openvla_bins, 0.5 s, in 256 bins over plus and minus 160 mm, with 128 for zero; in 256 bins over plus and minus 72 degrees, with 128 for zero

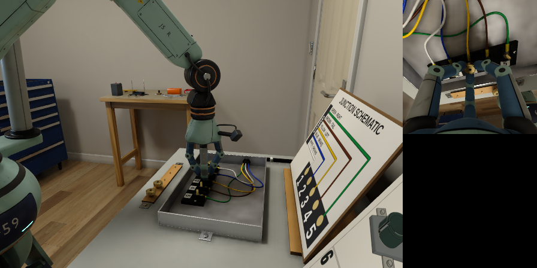R 9 100 674, 3 95 31, -88 18 -45, 17, tips 0 -17 146, 15 8 146, -14 8 147. Base. Camera 343, -3 -95 -31

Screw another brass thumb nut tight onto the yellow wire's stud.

128 125 127 127 109 122 40 128 122 130 135 132 131 122 132 129 128 128 128
